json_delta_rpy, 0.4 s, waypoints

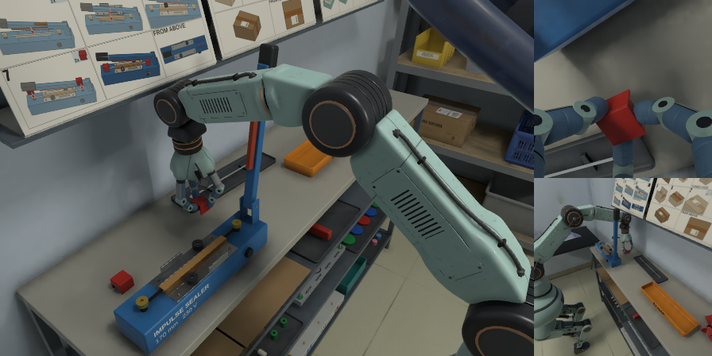R 592 -13 922, -1 -8 -100, 87 49 -5, 27, tips 0 -23 147, 15 9 145, -21 12 146. Base. Camera 51 494 1489, 47 -68 -57, -82 -58 1

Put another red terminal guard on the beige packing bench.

{"arm": {"position": {"x": 0.4, "y": -0.4, "z": -51.3}, "rotation": {"roll": 0.0, "pitch": -0.5, "yaw": 0.0}, "grip": 0.09, "thumb": {"thumb_x": 0.0, "thumb_y": 22.0, "thumb_z": -11.0}, "index": {"index_x": -17.0, "index_y": -11.0, "index_z": -10.0}, "middle": {"middle_x": 24.0, "middle_y": -19.0, "middle_z": -16.0}}, "base": {"forward": 0.2, "left": 0.0, "turn_left": 0.0}}
